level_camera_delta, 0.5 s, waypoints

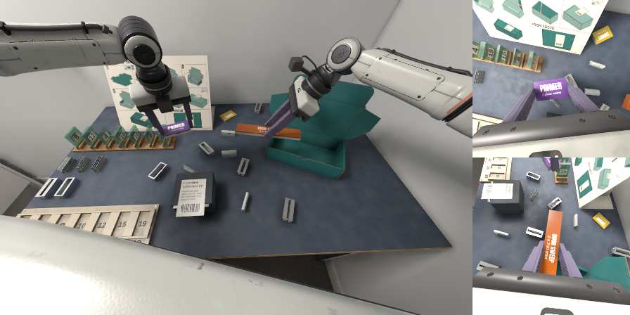R 110 360 400, -50 86 7, 14 0 99, 38. L -198 348 399, -10 97 24, 93 0 37, 82. Base. Head 12 52. Camera 511, 0 79 61, 100 0 0

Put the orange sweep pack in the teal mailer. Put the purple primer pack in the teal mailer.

R500500500500500500462 L500500500500500500491 B500500366 E499500
